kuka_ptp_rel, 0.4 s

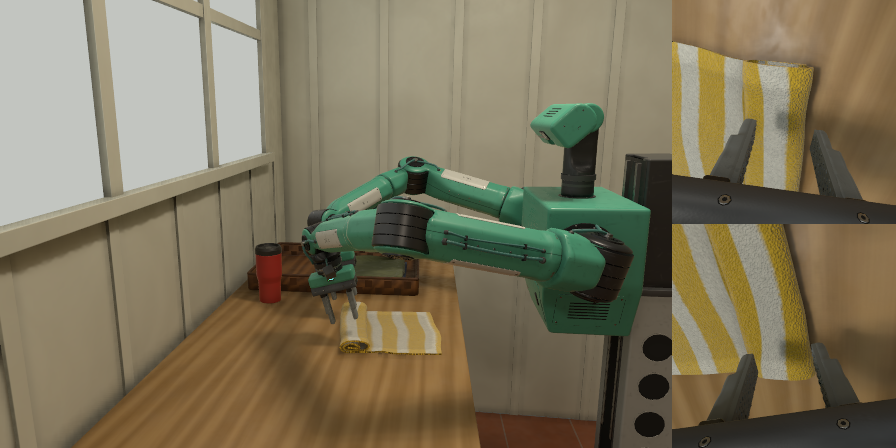R joints 107 18 -116 77 -58 84 -42, 626 -86 80, -25 -1 -97, 97 5 -25, 48. L joints 106 20 -113 83 120 -83 -33, 602 77 77, -26 -2 -97, 96 4 -26, 48. Torso joints 515. Base. Camera 400 1331 585, 17 -96 -21, -99 -17 -1

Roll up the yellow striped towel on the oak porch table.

R: PTP_REL {A1 -1.74, A2 -0.72, A3 0.03, A4 -2.19, A5 0.75, A6 1.03, A7 -1.33}
L: PTP_REL {A1 -1.44, A2 -0.66, A3 -0.12, A4 -1.60, A5 0.36, A6 -0.76, A7 -0.46}
